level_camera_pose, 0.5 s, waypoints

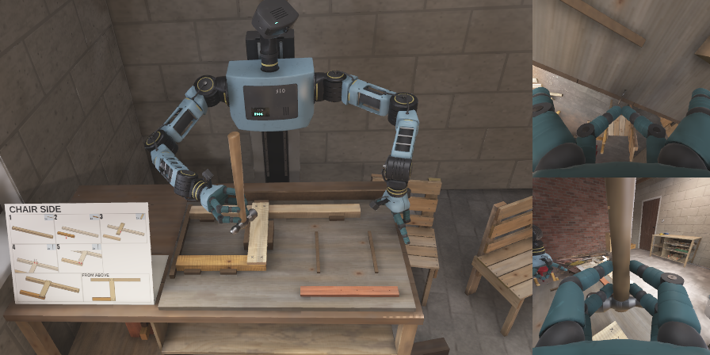R -120 843 938, 78 -1 -63, -63 -2 -78, 16, tips 18 -16 130, 19 16 131, -19 17 131, -19 -17 130. L 347 1028 1056, 5 100 2, -39 0 92, 112, tips 19 92 115, 19 -92 115, -19 -7 130, -19 8 130. Base. Camera 1083, -4 61 79, 100 6 0
R470711485578499437437498422016t500500500i500500500m500500500r500500500 L587757514505600502461500592112t500500500i500500500m500500500r500500500 B500500500

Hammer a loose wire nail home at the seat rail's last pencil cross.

R470710485578500437437500422002t501524488i499463476m499463476r499537477 L588761515508600501496500600112i500501500m500501500r500498499
